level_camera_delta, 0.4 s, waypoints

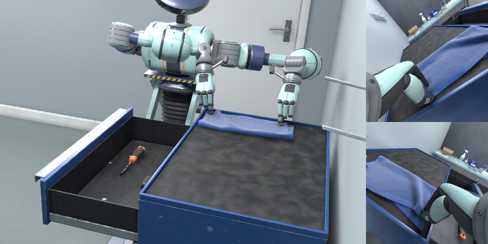R 136 594 1591, 20 98 -4, -16 -1 -99, 0, tips 16 38 124, 16 55 125, 7 45 63, -10 43 55. L 385 600 1533, -1 100 -7, 29 7 95, 12, tips 15 -28 124, 15 -66 125, 6 -43 74, -10 -40 66. Camera 779, 2 38 93, 100 -6 0

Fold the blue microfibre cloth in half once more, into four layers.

R501499499501500499500t500507498i502492497m500500500r500498501 L500501500500500500488t502485496i502515496m500500495r500500495
